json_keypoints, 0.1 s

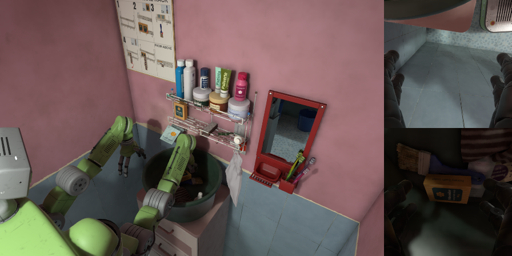R 716 -126 1127, 15 14 -98, -80 60 -3, 96, tips 19 -56 147, 18 56 147, -18 55 147, -18 -56 147. L 594 108 1202, 1 -1 -100, -100 8 -2, 126, tips 18 74 147, 18 -74 147, -18 -74 147, -18 74 147. Base. Camera -88 -542 2055, 75 34 -57, 41 -91 -1
{"right": {"points": [698.8, -143.8, 1244.7, 762.4, -161.3, 1129.0, 670.5, -91.5, 1125.5], "thumb": [18.7, -56.0, 146.8], "index": [18.4, 55.6, 147.0], "middle": [-18.4, 55.3, 146.8], "ring": [-18.4, -55.6, 146.5]}, "left": {"points": [592.4, 109.9, 1322.3, 521.4, 114.2, 1201.2, 667.0, 102.3, 1203.5], "thumb": [18.4, 74.0, 146.6], "index": [18.4, -74.1, 146.5], "middle": [-18.4, -74.1, 146.5], "ring": [-18.4, 74.1, 146.5]}, "base": [0.0, 0.0, 0.000]}

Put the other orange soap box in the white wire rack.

{"right": {"points": [711.6, -135.1, 1214.8, 772.6, -152.5, 1097.7, 679.7, -83.2, 1096.3], "thumb": [18.7, -56.1, 146.7], "index": [18.4, 55.1, 146.9], "middle": [-18.4, 55.0, 146.8], "ring": [-18.4, -55.1, 146.4]}, "left": {"points": [593.4, 110.2, 1322.0, 522.2, 114.5, 1200.9, 667.8, 102.6, 1203.1]}}
